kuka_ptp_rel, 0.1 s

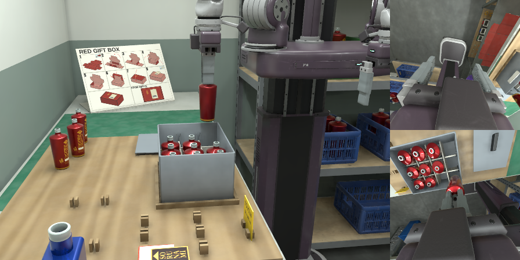R joints 60 -9 32 135 -1 22 32, 163 -370 1090, 0 -1 -100, -100 0 0, 15. L joints -31 36 -12 130 0 26 32, 351 13 1071, 0 0 -100, 0 -100 0, 94. Torso joints 839. Base. Camera 1105 -513 1277, -94 11 -33, 12 99 0

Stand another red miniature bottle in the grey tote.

R: PTP_REL {A1 -0.12, A2 -0.05, A3 0.02, A4 0.08, A5 0.02, A6 -0.05, A7 0.10}
R: GRIP(0.0)
